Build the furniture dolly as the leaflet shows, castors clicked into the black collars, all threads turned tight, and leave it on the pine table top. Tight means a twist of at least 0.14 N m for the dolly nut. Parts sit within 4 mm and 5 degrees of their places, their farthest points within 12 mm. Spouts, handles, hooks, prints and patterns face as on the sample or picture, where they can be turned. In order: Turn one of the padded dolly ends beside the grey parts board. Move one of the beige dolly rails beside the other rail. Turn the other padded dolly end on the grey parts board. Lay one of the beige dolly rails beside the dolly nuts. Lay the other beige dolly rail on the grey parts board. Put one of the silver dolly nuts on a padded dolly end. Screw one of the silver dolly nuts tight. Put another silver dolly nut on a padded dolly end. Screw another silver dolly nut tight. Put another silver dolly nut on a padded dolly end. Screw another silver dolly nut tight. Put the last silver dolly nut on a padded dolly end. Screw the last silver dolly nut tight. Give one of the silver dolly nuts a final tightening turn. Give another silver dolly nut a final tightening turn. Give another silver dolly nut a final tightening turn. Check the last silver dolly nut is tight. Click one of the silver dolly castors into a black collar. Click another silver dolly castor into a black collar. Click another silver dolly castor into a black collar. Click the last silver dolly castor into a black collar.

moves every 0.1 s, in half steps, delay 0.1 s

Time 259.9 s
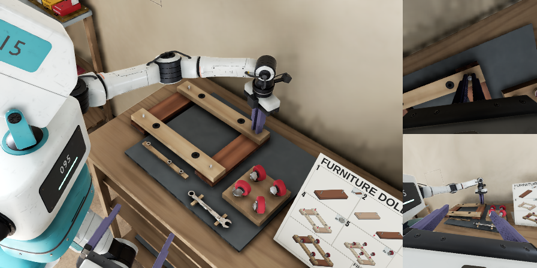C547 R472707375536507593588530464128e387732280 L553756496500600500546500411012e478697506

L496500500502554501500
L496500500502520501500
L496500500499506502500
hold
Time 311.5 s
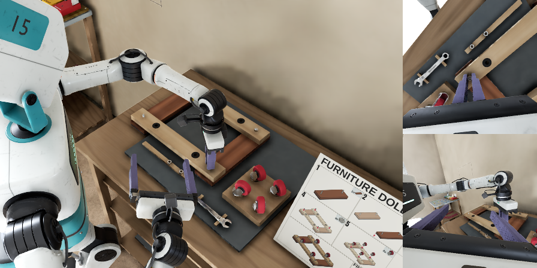C547 R477707421484507599595529513128e451732297 L512755456500600500490500599012e452692502

L503500503500600500510
L504500502501562498509
L504500502501522498500
hold
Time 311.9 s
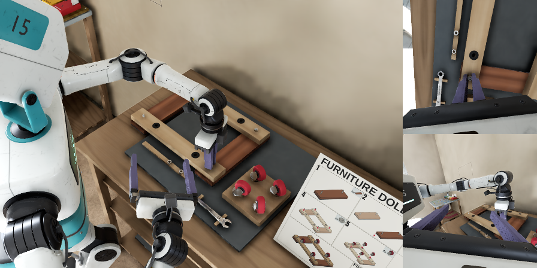C547 R477707421484507599595529513128e451732297 L512755456500600500546500589012e452691502

hold
hold
L500500500500492500500
L500500500500454500500
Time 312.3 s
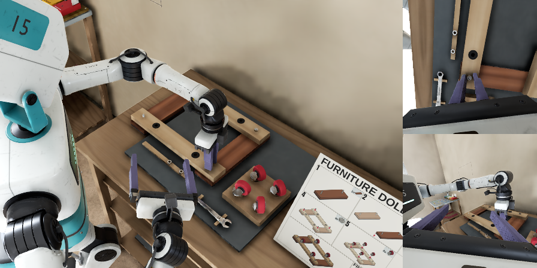C547 R477707421484507599595529513128e451732297 L512755456500600500545500589021e453691502

L500500500500414500500
L498500499500396500500
L500500500500394500500
L500500500500394500500
